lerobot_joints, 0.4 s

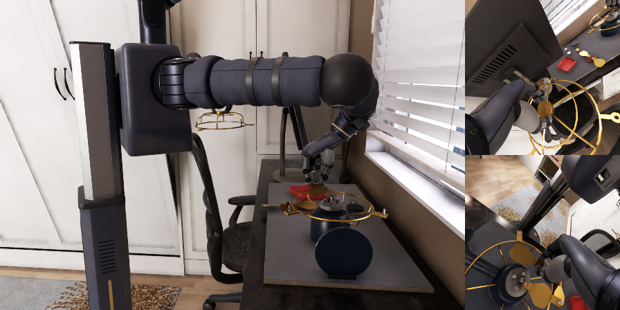R joints 93 56 -105 99 125 -88 -111, 438 -257 178, 0 1 -100, -85 53 1, 1, tips 15 35 124, 16 59 125, 6 45 63, -10 42 56, -22 42 51. L joints 89 99 -70 135 97 -66 9, 404 321 326, 0 0 -100, -87 49 1, 33, tips 15 -24 124, 23 -71 126, 7 -72 125, -10 -43 56, -22 -42 51. Torso joints 711. Base. Camera -117 -932 454, 41 89 -23, 91 -42 -2
{"right_j1.pos": 93.1, "right_j2.pos": 56.5, "right_j3.pos": -104.7, "right_j4.pos": 98.8, "right_j5.pos": 124.6, "right_j6.pos": -88.4, "right_j7.pos": -110.5, "right_grip.pos": 2, "right_thumb_x.pos": 15.3, "right_thumb_y.pos": 35.4, "right_thumb_z.pos": 124.2, "right_index_x.pos": 15.7, "right_index_y.pos": 59.1, "right_index_z.pos": 125.1, "right_middle_x.pos": 6.4, "right_middle_y.pos": 44.8, "right_middle_z.pos": 62.8, "right_ring_x.pos": -10.0, "right_ring_y.pos": 41.9, "right_ring_z.pos": 56.1, "right_little_x.pos": -22.0, "right_little_y.pos": 42.3, "right_little_z.pos": 50.8, "left_j1.pos": 88.9, "left_j2.pos": 98.7, "left_j3.pos": -70.1, "left_j4.pos": 134.7, "left_j5.pos": 97.5, "left_j6.pos": -65.7, "left_j7.pos": 8.5, "left_grip.pos": 34, "left_thumb_x.pos": 15.2, "left_thumb_y.pos": -23.5, "left_thumb_z.pos": 124.3, "left_index_x.pos": 22.7, "left_index_y.pos": -71.3, "left_index_z.pos": 125.6, "left_middle_x.pos": 6.7, "left_middle_y.pos": -71.8, "left_middle_z.pos": 125.3, "left_ring_x.pos": -9.9, "left_ring_y.pos": -43.2, "left_ring_z.pos": 55.9, "left_little_x.pos": -21.8, "left_little_y.pos": -41.7, "left_little_z.pos": 51.1, "t1.pos": 711.3, "forward.pos": 0.0, "left.pos": 0.0, "turn_left.pos": 0.0}

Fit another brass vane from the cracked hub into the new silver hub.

{"right_j1.pos": 92.7, "right_j2.pos": 59.1, "right_j3.pos": -105.1, "right_j4.pos": 93.2, "right_j5.pos": 123.4, "right_j6.pos": -91.9, "right_j7.pos": -116.6, "right_grip.pos": 0, "right_thumb_x.pos": 16.9, "right_thumb_y.pos": 49.3, "right_thumb_z.pos": 119.5, "right_index_x.pos": 17.9, "right_index_y.pos": 46.2, "right_index_z.pos": 120.9, "right_middle_x.pos": 6.3, "right_middle_y.pos": 44.8, "right_middle_z.pos": 62.7, "right_ring_x.pos": -10.5, "right_ring_y.pos": 41.3, "right_ring_z.pos": 56.9, "right_little_x.pos": -21.6, "right_little_y.pos": 42.3, "right_little_z.pos": 50.7, "left_j1.pos": 89.0, "left_j2.pos": 98.6, "left_j3.pos": -70.0, "left_j4.pos": 134.7, "left_j5.pos": 97.6, "left_j6.pos": -65.8, "left_j7.pos": 8.6, "left_grip.pos": 19, "left_thumb_x.pos": 17.7, "left_thumb_y.pos": -42.6, "left_thumb_z.pos": 119.3, "left_index_x.pos": 23.7, "left_index_y.pos": -61.7, "left_index_z.pos": 123.5, "left_middle_x.pos": 4.7, "left_middle_y.pos": -61.7, "left_middle_z.pos": 121.2, "left_ring_x.pos": -10.0, "left_ring_y.pos": -43.4, "left_ring_z.pos": 55.7, "left_little_x.pos": -21.4, "left_little_y.pos": -41.7, "left_little_z.pos": 51.1, "t1.pos": 710.9, "forward.pos": 0.0, "left.pos": 0.0, "turn_left.pos": 0.0}
